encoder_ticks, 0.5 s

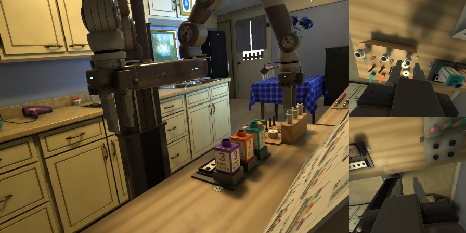R joints 40 21 19 124 0 15 -41, 284 -373 229, -1 1 -100, 1 -100 -1, 30. L joints 9 36 33 90 0 20 -9, 440 252 148, 1 0 -100, 2 -100 0, 34. Torso joints 877. Base. Camera 715 -634 347, -69 69 -23, 72 68 -11
2499,2292,2266,3464,2052,2224,1583,30,2156,2459,2422,3076,2051,2278,1949,34,877,0,0,2048

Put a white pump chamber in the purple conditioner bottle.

2499,2292,2266,3464,2050,2224,1585,30,2154,2495,2430,3054,2051,2255,1951,34,877,0,0,2048
